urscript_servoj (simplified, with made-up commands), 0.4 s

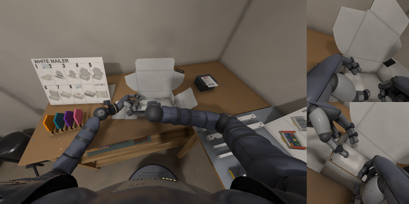R joints 52 17 -80 114 15 -98 81, 454 19 49, 5 0 -100, 100 2 5, 5, tips 17 29 107, 19 52 106, 7 45 62, -10 43 56, -22 41 51. L joints 5 29 -16 103 85 -36 16, 514 92 78, 2 -94 -35, -99 1 -10, 46, tips 21 -16 125, 24 -76 125, 7 -77 125, -10 -41 62, -21 -39 57. Torso joints 701. Base. Head 1 52. Camera 123 1 586, 62 1 -79, 1 -100 0
right: servoj([0.9028, 0.3009, -1.3916, 1.9924, 0.2622, -1.7146, 1.4160])
right: rq_move(242)
right: set_thumb([0.017, 0.029, 0.107])
right: set_index([0.019, 0.052, 0.106])
right: set_middle([0.007, 0.045, 0.062])
right: set_ring([-0.010, 0.043, 0.056])
right: set_little([-0.022, 0.041, 0.051])
left: servoj([0.0874, 0.5085, -0.2854, 1.7966, 1.4879, -0.6353, 0.2822])
left: rq_move(134)
left: set_thumb([0.021, -0.016, 0.125])
left: set_index([0.024, -0.076, 0.125])
left: set_middle([0.007, -0.077, 0.125])
left: set_ring([-0.010, -0.041, 0.062])
left: set_little([-0.021, -0.039, 0.057])
set_torso([0.701])
set_base([0.000, 0.000, 0.0000])
set_head([0.0101, 0.9058])

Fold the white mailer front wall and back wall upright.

right: servoj([0.9021, 0.3020, -1.3933, 1.9869, 0.2623, -1.7093, 1.4140])
right: rq_move(199)
right: set_thumb([0.017, 0.022, 0.107])
right: set_index([0.017, 0.071, 0.107])
right: set_middle([0.006, 0.044, 0.075])
right: set_ring([-0.010, 0.041, 0.062])
right: set_little([-0.022, 0.040, 0.056])
left: servoj([0.0888, 0.5005, -0.2865, 1.7762, 1.5033, -0.6383, 0.2597])
left: rq_move(131)
left: set_thumb([0.015, -0.016, 0.125])
left: set_middle([0.006, -0.076, 0.125])
left: set_ring([-0.010, -0.041, 0.064])
left: set_little([-0.021, -0.039, 0.058])
set_base([0.000, 0.000, -0.0003])
